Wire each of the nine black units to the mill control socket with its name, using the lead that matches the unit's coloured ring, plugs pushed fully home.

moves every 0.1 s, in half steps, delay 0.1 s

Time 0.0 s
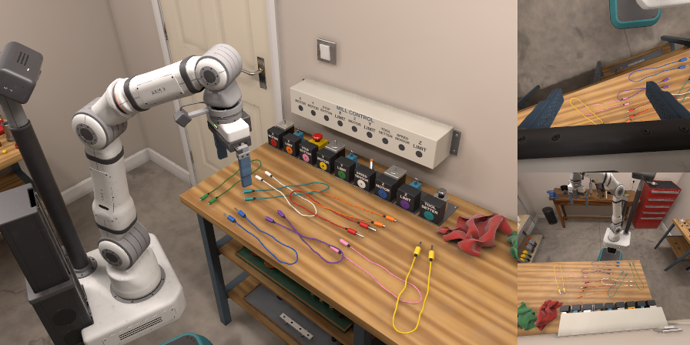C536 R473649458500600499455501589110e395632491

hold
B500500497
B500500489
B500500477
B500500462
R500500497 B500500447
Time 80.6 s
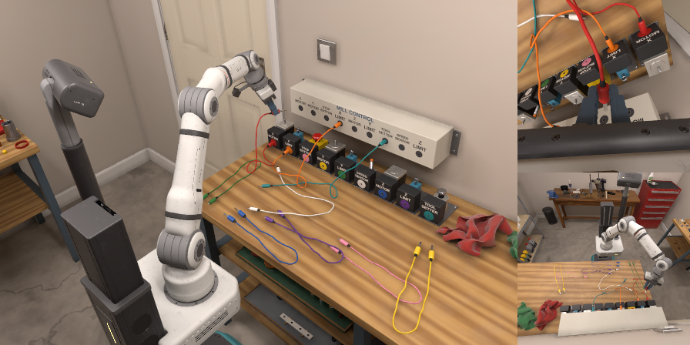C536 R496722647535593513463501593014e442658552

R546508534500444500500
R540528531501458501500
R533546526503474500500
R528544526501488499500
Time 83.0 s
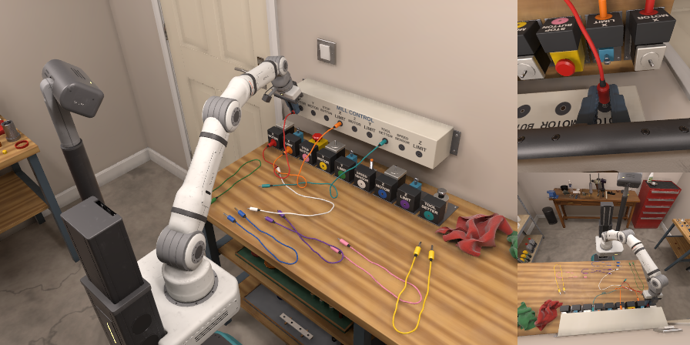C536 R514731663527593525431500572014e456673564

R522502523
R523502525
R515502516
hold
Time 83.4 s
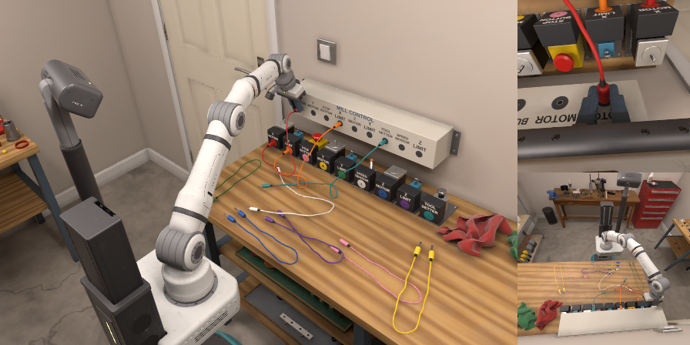C536 R516731665526594524431501572014e458679569

hold
R510502510
R504502507
R500502503
R496500498
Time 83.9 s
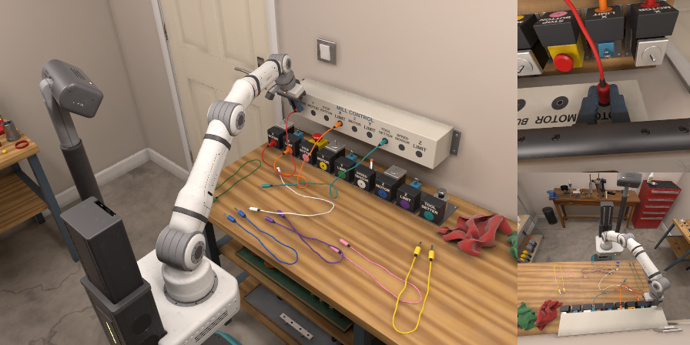C536 R516731665526593524431501572014e458678568

R494500497
hold
hold
R496500498500500500516
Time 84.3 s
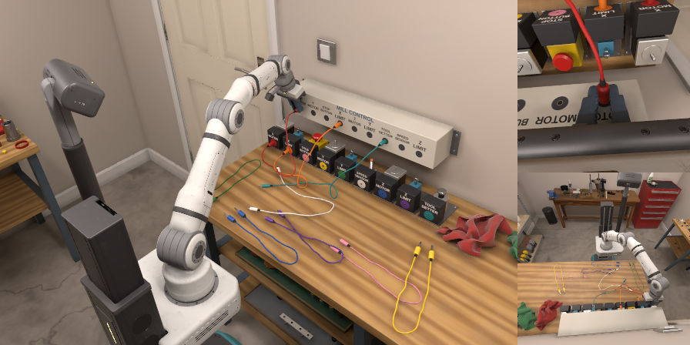C536 R516731665527593526431500572014e457676567

hold
hold
hold
hold
hold
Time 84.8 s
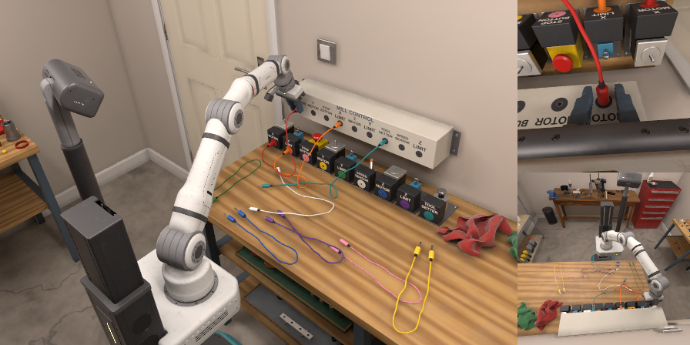C536 R516731665527593526431500572030e457676567

hold
hold
R489482488
R474464475
R455456455
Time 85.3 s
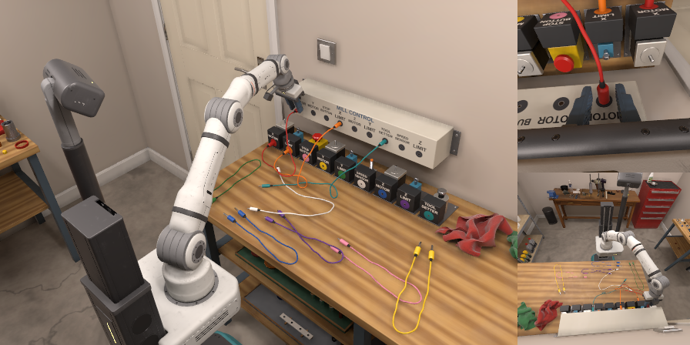C536 R514729663527593526431500572030e457675566

R439466442500498500500
R431482430500488500500
R433496426499474501500
R451504439499456501500
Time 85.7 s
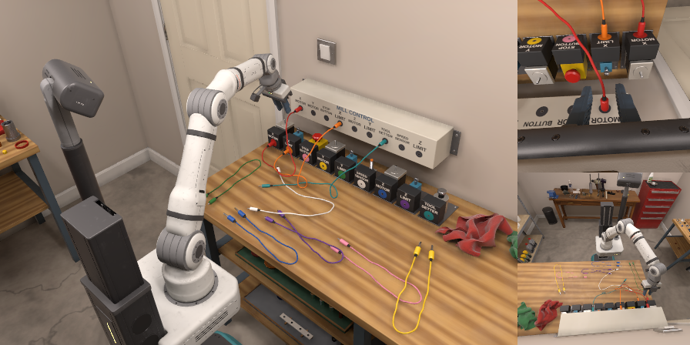C536 R501723650526592528426500568030e448660553

R469506455499444501500
R481508463499438501500
R483506464500436503500
R483506464501436501500
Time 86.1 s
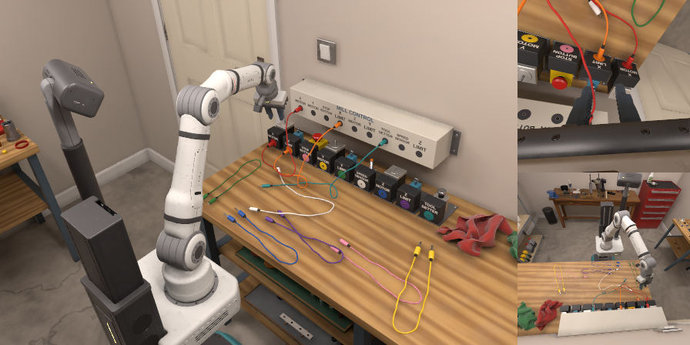C536 R495725641512593535405500533030e444651540

R481508466500436500500
R483510464500436500500
R483510464500436500500
R483510461500436500500
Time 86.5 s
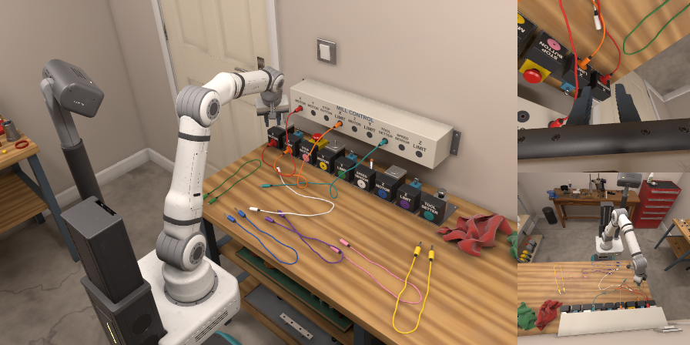C536 R491727633495593537401500486030e445649535

R481512460499438501500
R481512460499438501500
R484514460500436500500
R484516460500436500500
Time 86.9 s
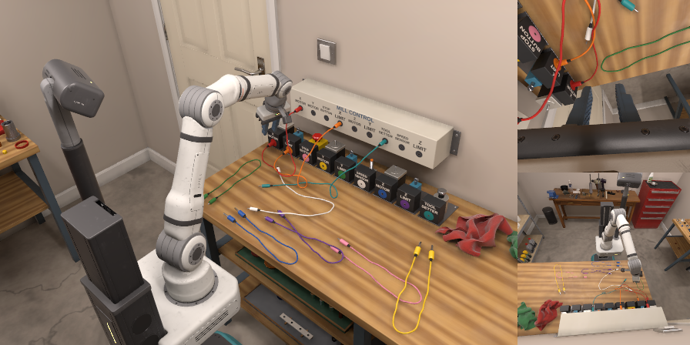C536 R487729624479593530418500443030e447649533

R483518458500436500500
R484518457500438500500
R486520456500438500500
R487532457500436500500
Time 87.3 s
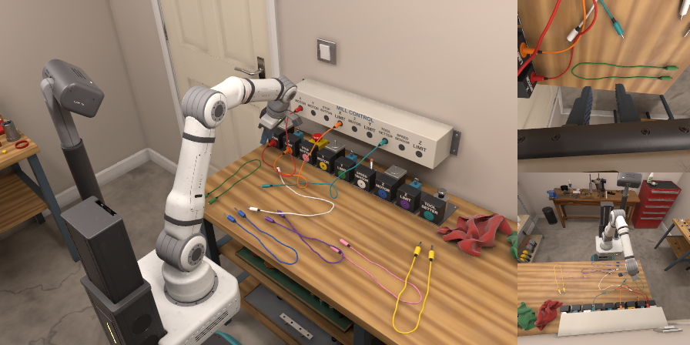C536 R484733615467593518452500412030e449650534

R487548460500438500500
R490574469500452500500
R494596479500468500500
R497604489500484500500
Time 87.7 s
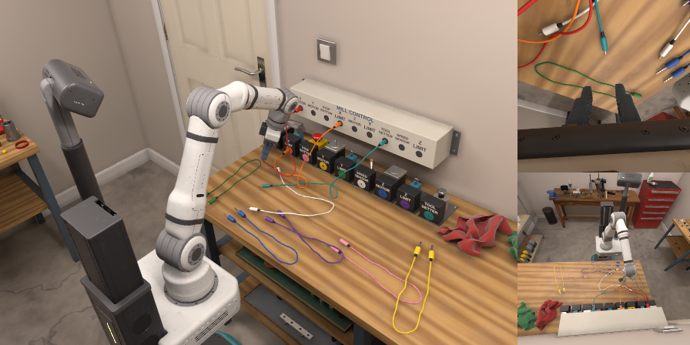C536 R481746608463593504490500401030e451652537

R499598496
R500574500
R500550500
R501526499
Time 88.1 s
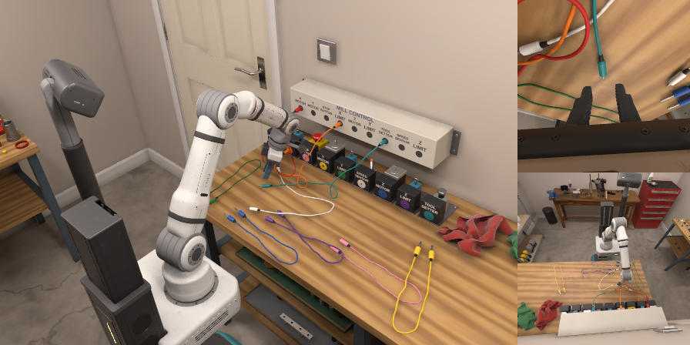C536 R481764607463593502494500400030e456657543

hold
hold
hold
hold
R499512501500498500500
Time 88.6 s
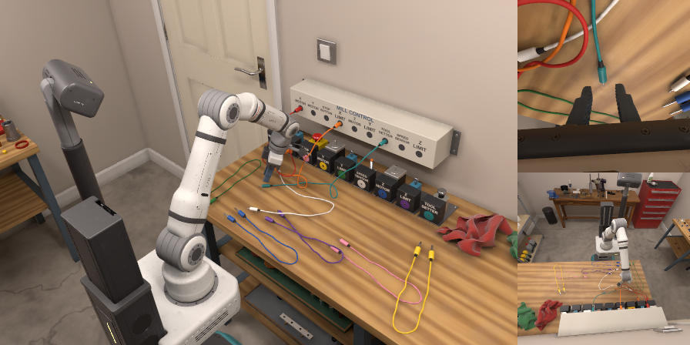C536 R481767607463593502494500400030e457658544

R497526503
R496536501
R497536500500498500500
R500530500
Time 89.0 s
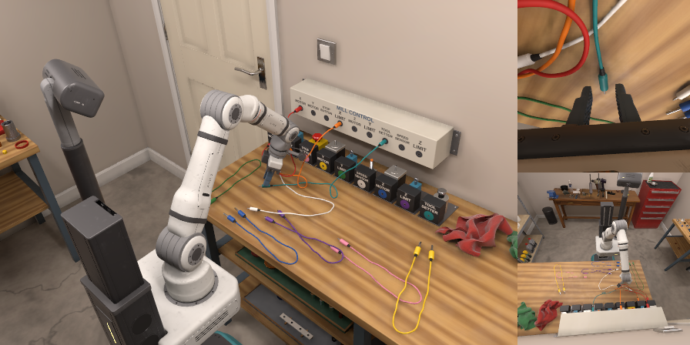C536 R481772607463593502495500400030e458660546

R500524500
R500512500
hold
hold
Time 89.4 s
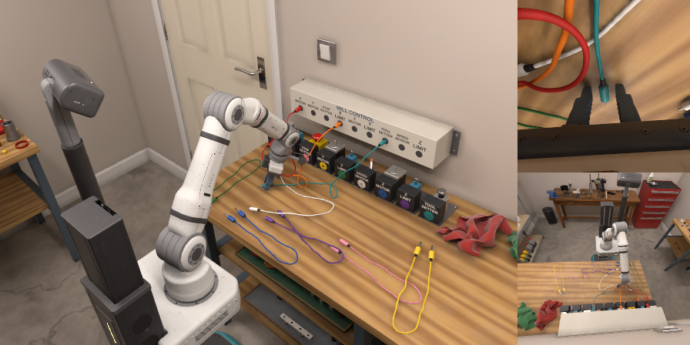C536 R481776607463593501496500400030e460662549

R499500499500500500470
hold
R500500500
hold
hold
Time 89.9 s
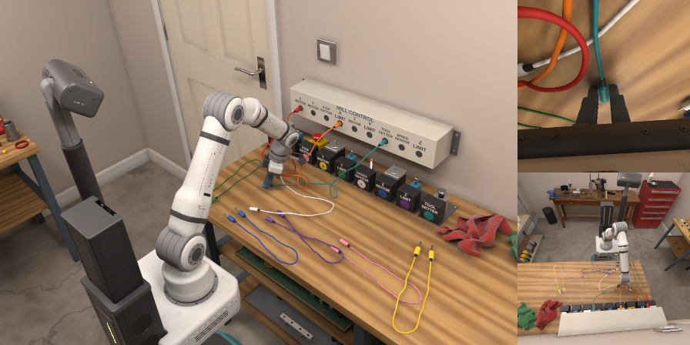C536 R481776607463593501496500400012e460662549

hold
hold
hold
R508490479
R518478455
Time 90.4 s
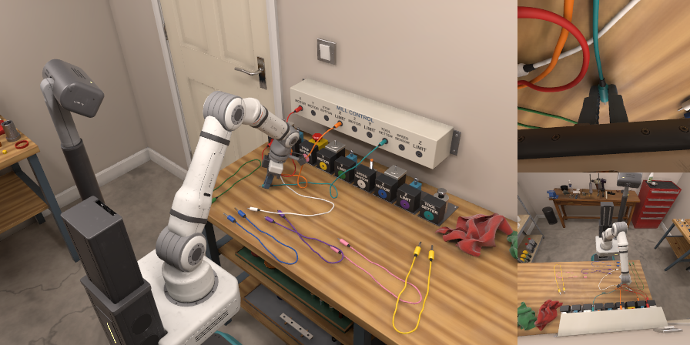C536 R481776607463593501496500400011e460662549

R526466434
R532462423
R538460418
R542462416
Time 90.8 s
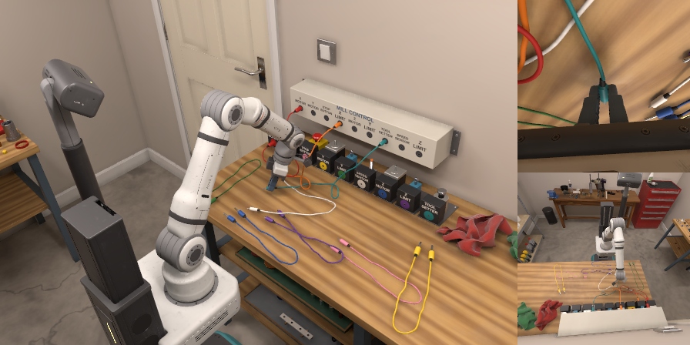C536 R486770594463593502496500400011e460656540

R550468419
R559472425
R568480430
R574484436
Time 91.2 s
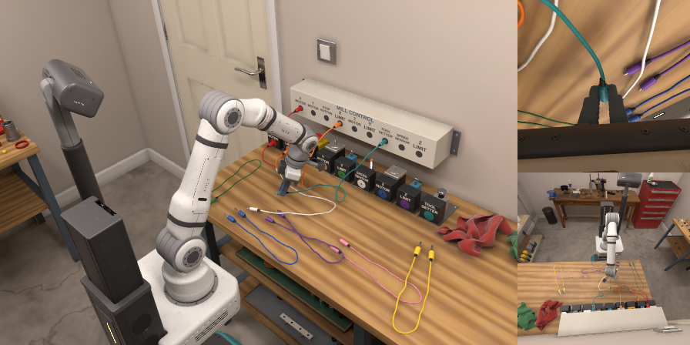C536 R497763577463593502496500400011e461652529

R580488439
R579490441
R578492440
R578492440
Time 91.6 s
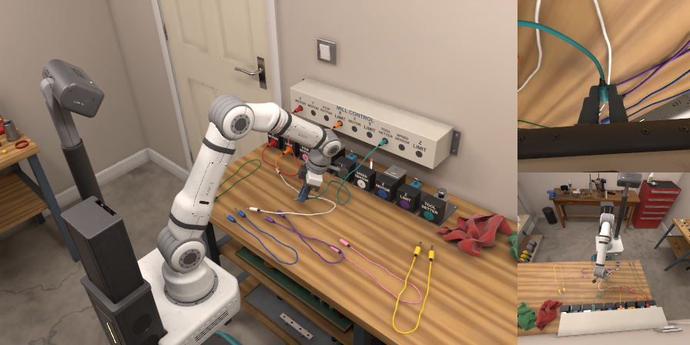C536 R513760564463593501496500400011e468654524

R581492440
R584494443
R584496446
R583500449
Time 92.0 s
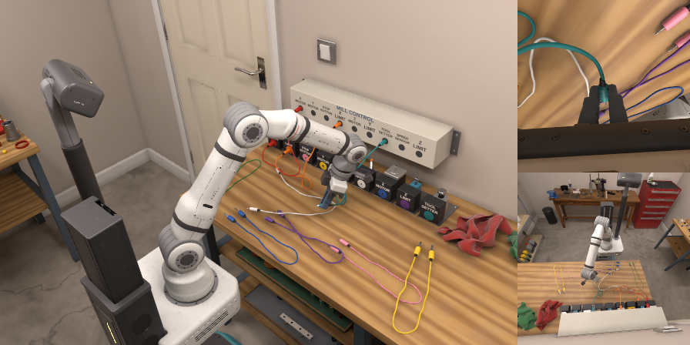C536 R530759551463593501496500400011e477658519

R586502451
R589504452
R589504452
R588504453
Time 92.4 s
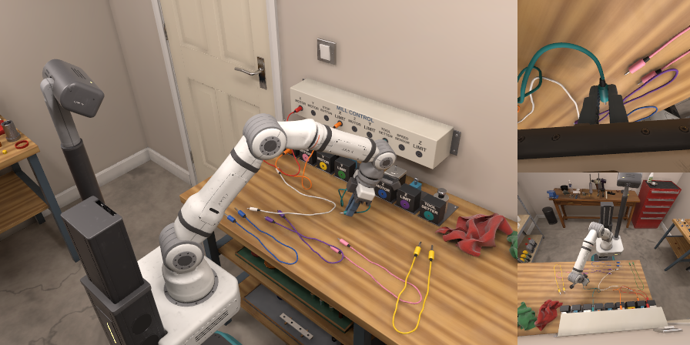C536 R549759540463593501496500400011e489667516

R588500453
R583490454
R570462461
R553434472
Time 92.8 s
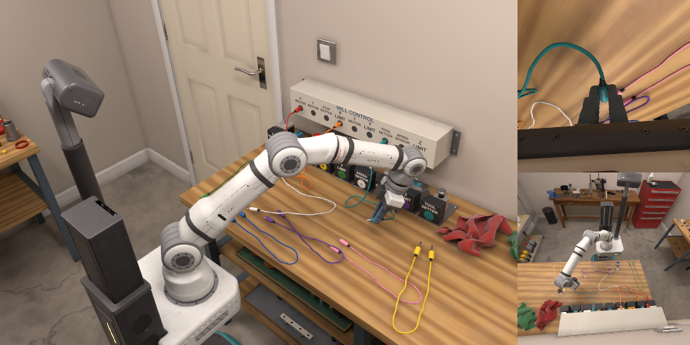C536 R568759530463593501496500400011e501680512

R532414484500502500500
R514406495500508500500
R508408503500522500500
R510420507500538500500
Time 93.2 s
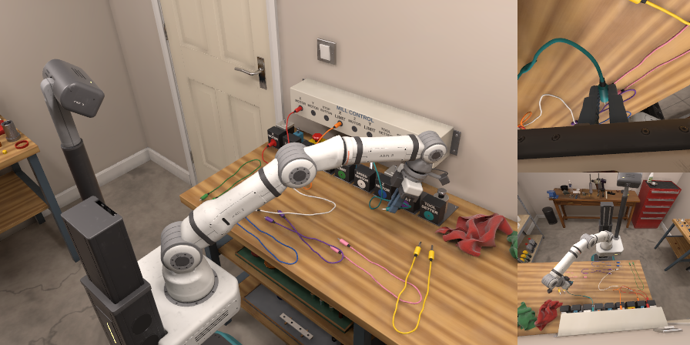C536 R576742526463593502493500400011e505685510

R514450509500548500500
R517474512500554500500
R518486513500556500500
R519490512500556500500
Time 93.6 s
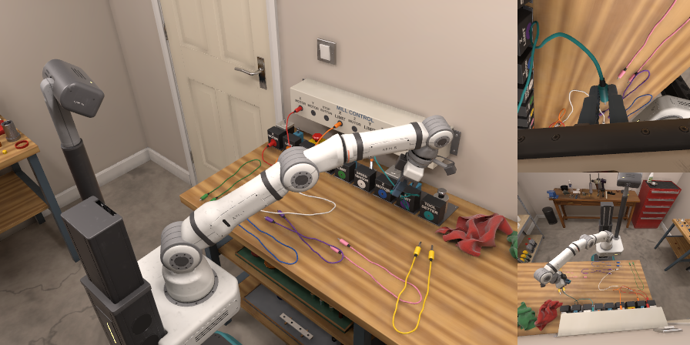C536 R579730527466593514461500408011e507687508

R520492509501558499500
R520492509501558499500
R520490509500556500500
R522490509500556500500
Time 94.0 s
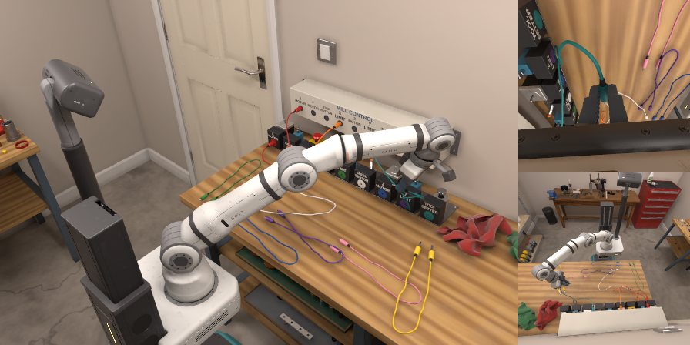C536 R583728530475593527427500432011e506684505

R522492509500556500500
R521490508500556500500
R522490506500556500500
R522490506501558499500
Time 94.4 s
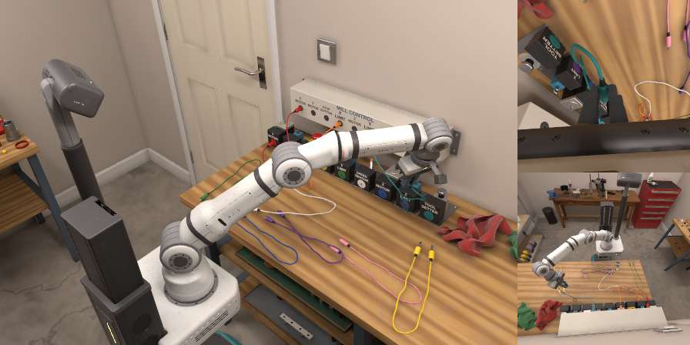C536 R588726532488593535405500468011e502680504

R521492505500558500500
R521492505499556499500
R524494505499556499500
R521494505500556500500
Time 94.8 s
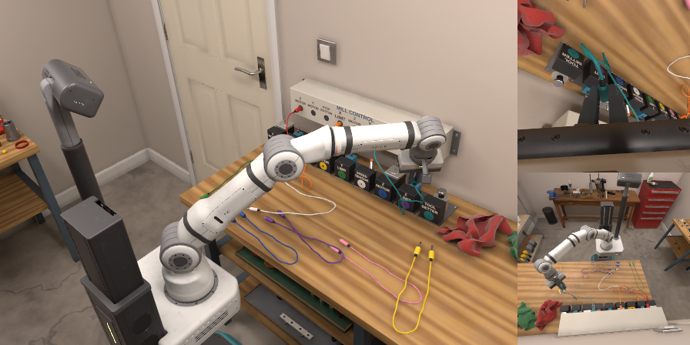C536 R593725533504593537400500510011e497673503

R521496505500556500500
R523502503500556500500
R521520502500556500500
R520544501499552499500
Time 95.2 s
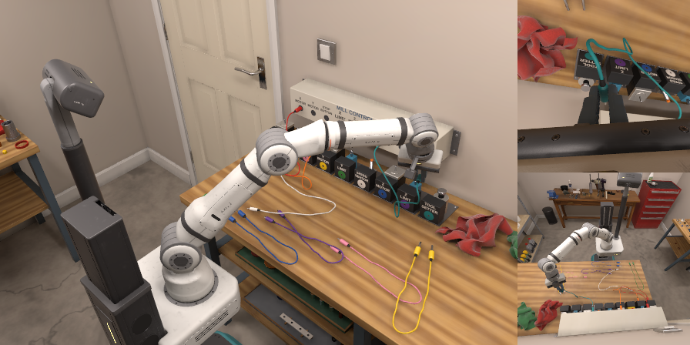C536 R597724534519593532413500549011e494669505

R514570500499538499500
R507590502500520500500
R503600500500508500500
R500602500
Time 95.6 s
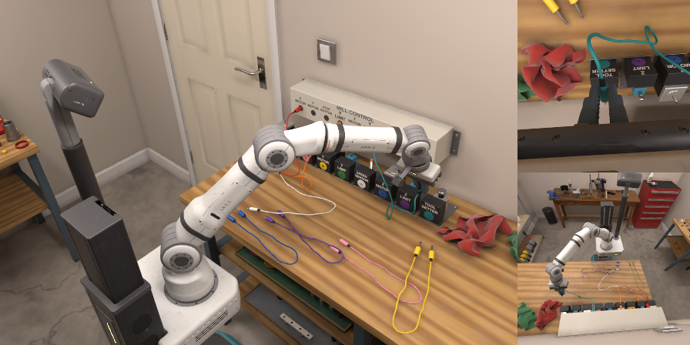C536 R600738534527593526430501572011e493669507

R500598500
R501594501
R507586507
R512574513
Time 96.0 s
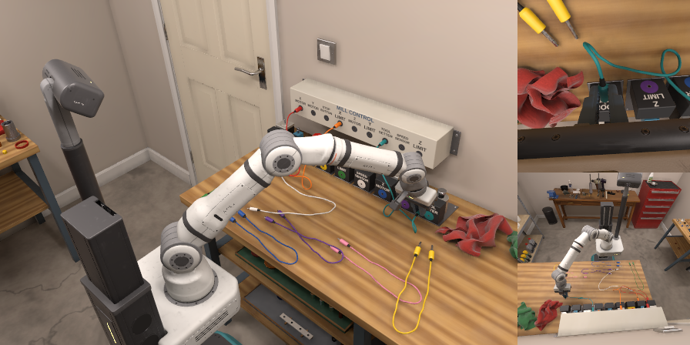C536 R601759534528593525431501572011e497674507

R519550518
R522528520
R515512513
hold
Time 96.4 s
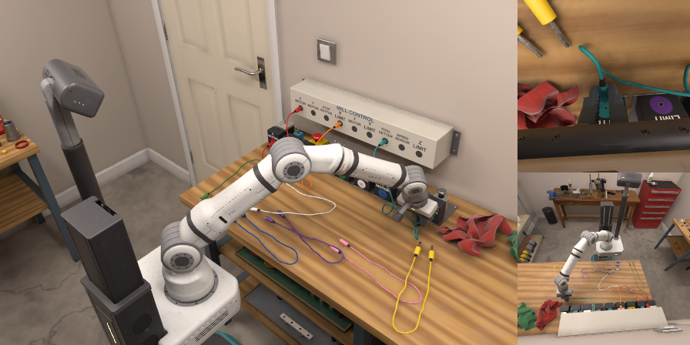C536 R604771538527593525431501572011e503681510

hold
hold
hold
R504500504
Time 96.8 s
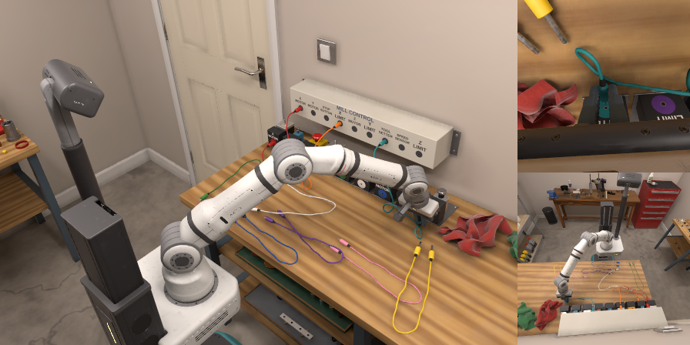C536 R605771538528593525431501572011e503682510

R508498509503500500500
R510500510
R510500510
R508500509
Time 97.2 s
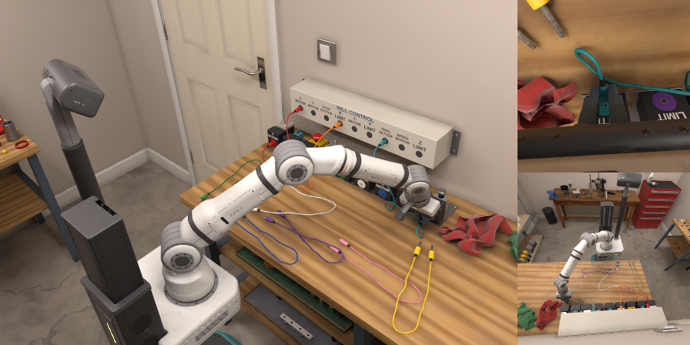C536 R606771540528592526431500572011e504683510

R508500509
hold
hold
hold
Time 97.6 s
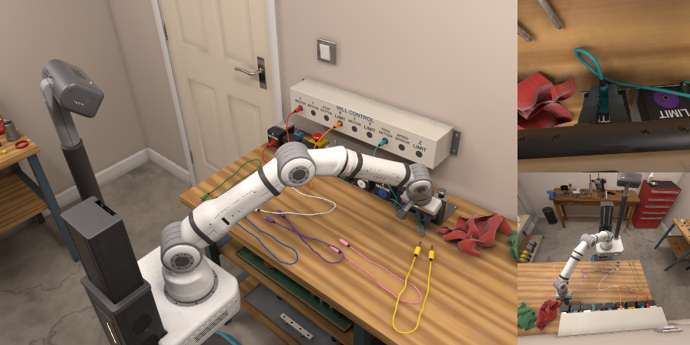C536 R608771541527593526431500572011e505685511

R508500509
R514500515
R516500517
R518500519
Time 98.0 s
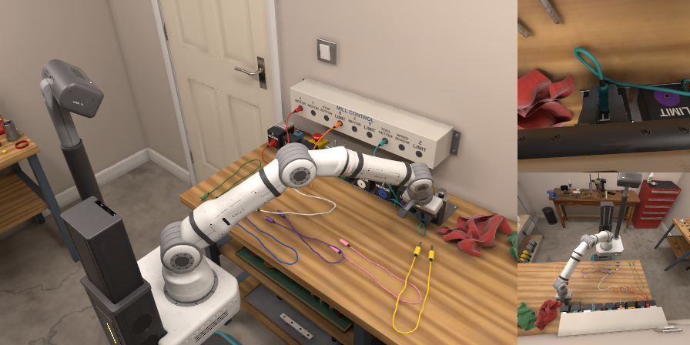C536 R609771542526593526431500572011e506687512

R516500517
R512500513
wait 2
R517500515
R518500516
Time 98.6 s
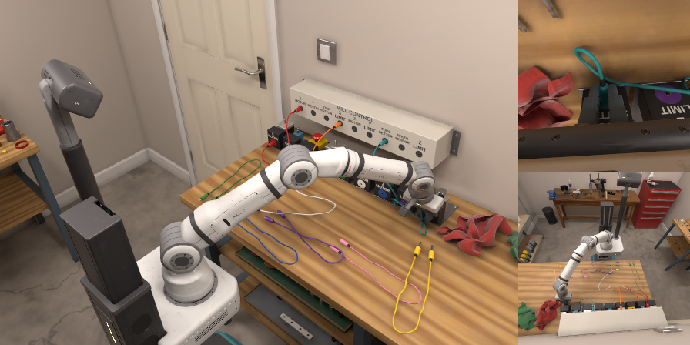C536 R609772543526593525431500572011e507688512

hold
hold
hold
R514500512
R507500507
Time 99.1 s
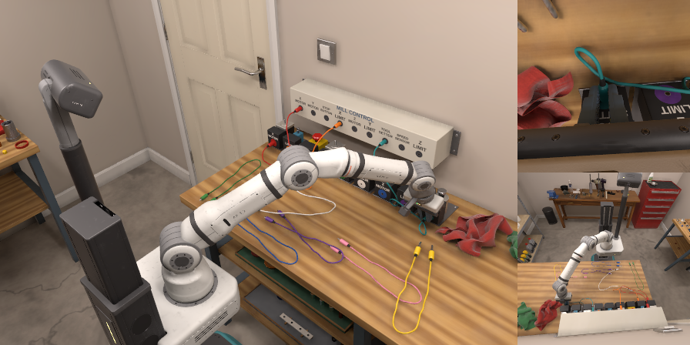C536 R609772543525594525431499572011e507689512

R501500501
R497498497
R496498496
hold
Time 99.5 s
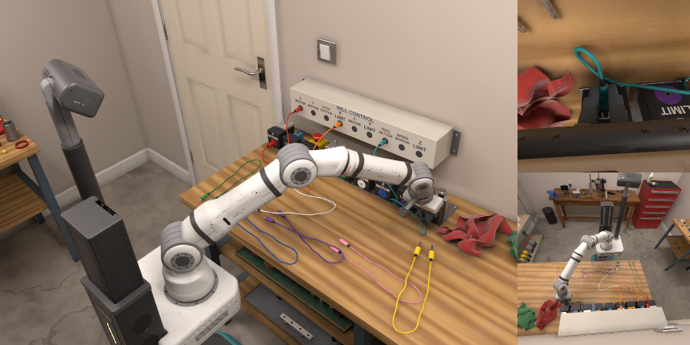C536 R609772543527593526431500572011e506687512

hold
R496498496500500500519
hold
hold
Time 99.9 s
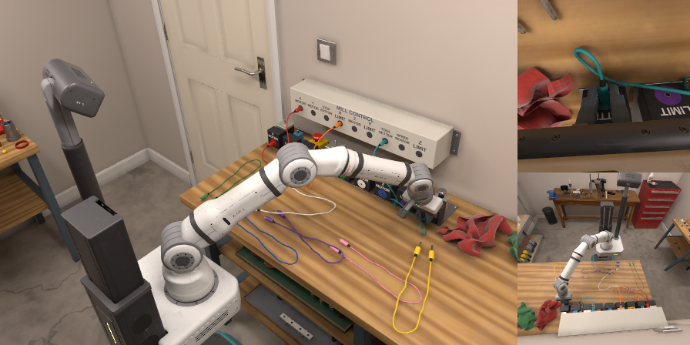C536 R609772542528592526431500572019e506686512

R500500500
hold
hold
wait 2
R490480490
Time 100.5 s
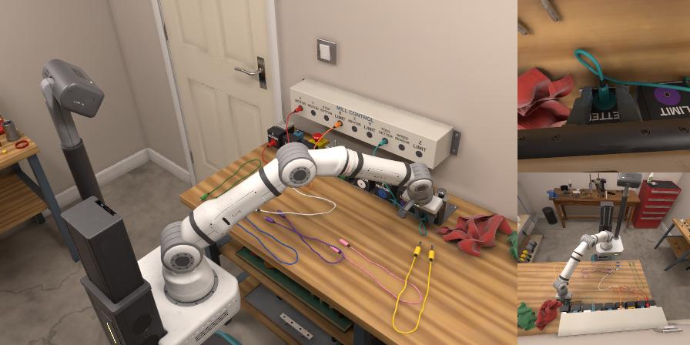C536 R609771542528592526431500572030e506686512

R481456480
R477426478
R481410482
R488398490
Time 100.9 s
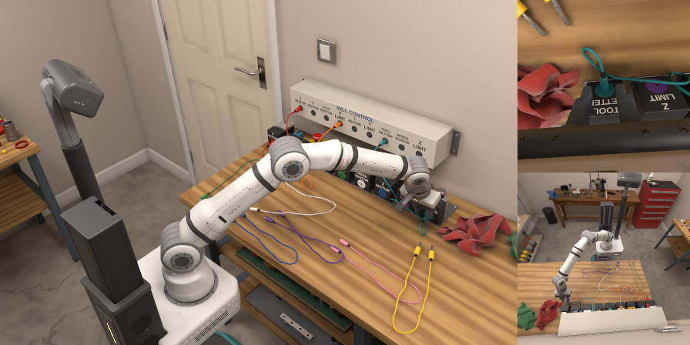C536 R605760539528592527431500572030e502680510

R493390496
R493388501500498500500
R483392505500494500500
R457406513500482500500
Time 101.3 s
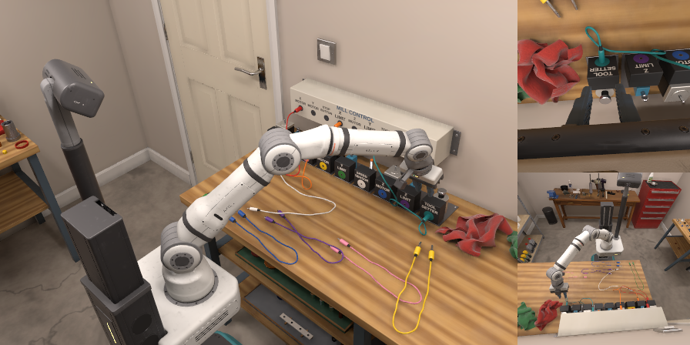C536 R603737538528592527430500572030e496672508

R427426522499470501500
R406458529499460501500
R393486532501456501500
R387504532501454501500
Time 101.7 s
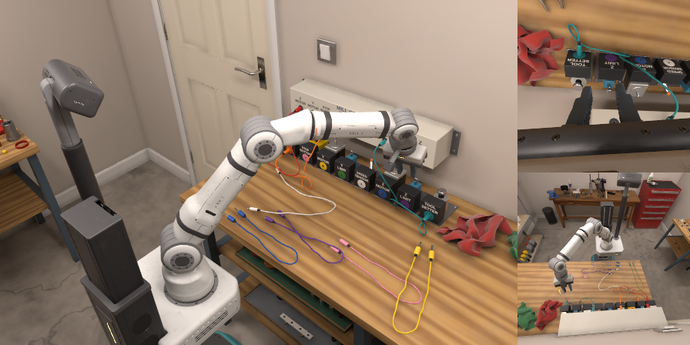C536 R587724543521593532415501553030e485662508

R387510532500454500500
R387516532500454500500
R389524531499454501500
R390528529500456503500
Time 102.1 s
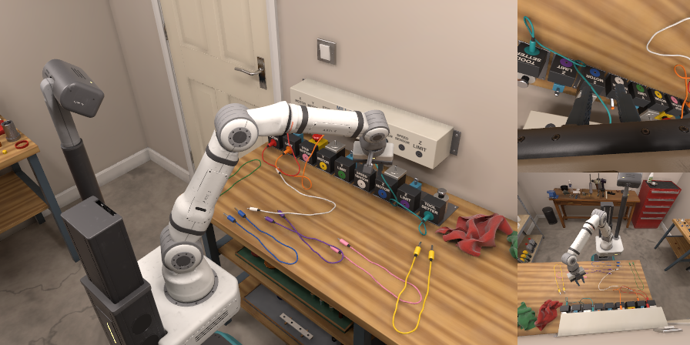C536 R563727550509592537403501522030e471652508

R392532531501456501500
R393532530500456500500
R392532528499456501500
R392532528499456501500
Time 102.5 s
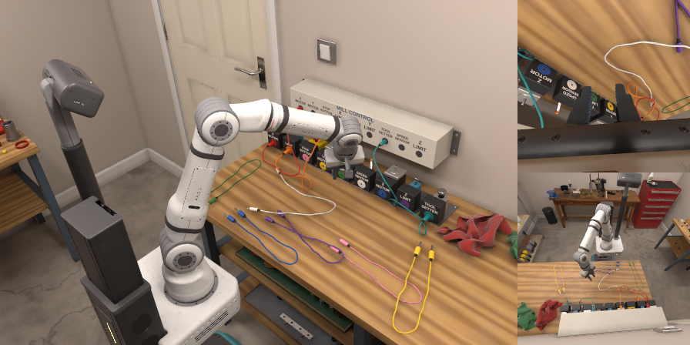C536 R540733556497593537401501490030e459646508

R392532528500456500500
R392532528501456501500
R393532527501456501500
R396534527499456501500
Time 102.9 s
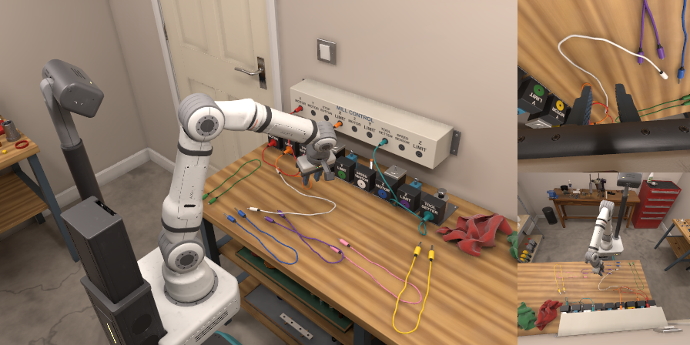C536 R516741562485593534409500458030e450643509

R395534525499456501500
R395536525500456500500
R395538525500456500500
R396538527500456500500
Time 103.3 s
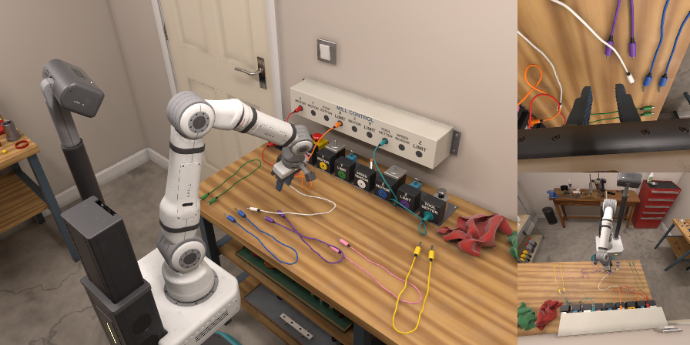C536 R494748568475593527428500431030e444642510

R399540524501458501500
R412548520501464501500
R427558516500470500500
R459556512500482500500
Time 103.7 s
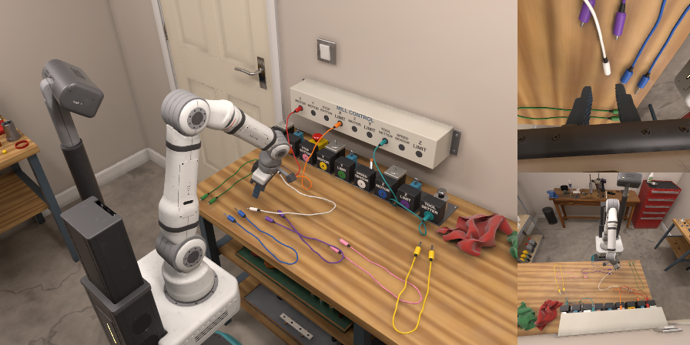C536 R473758573468593518451500413030e440642514

R483544505
R497524500
R500508500500500500500
hold
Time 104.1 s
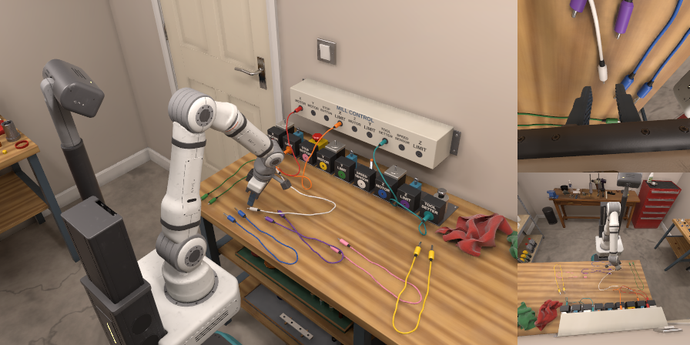C536 R469766574467593517456500410030e443643519

hold
R500514500
R501528499
R501536499
R501534499
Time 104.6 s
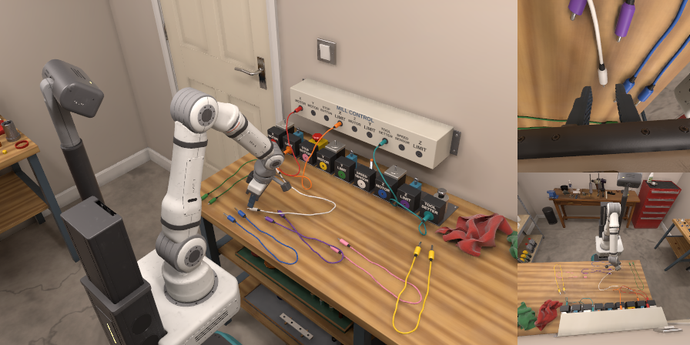C536 R469769574467593516456500410030e445644521

R500530500
R501524501
hold
R500504500
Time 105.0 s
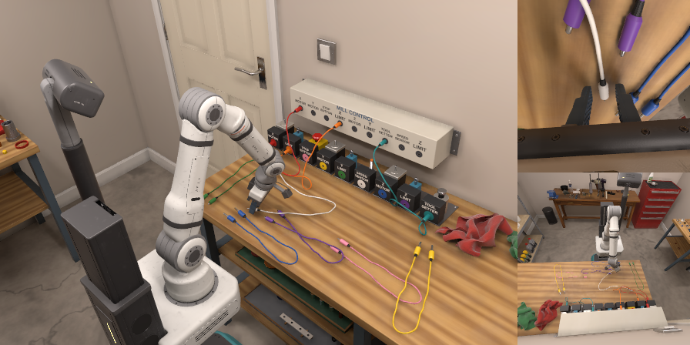C536 R470776574467593516456500410030e449646525

hold
R500500500500500500470
hold
hold
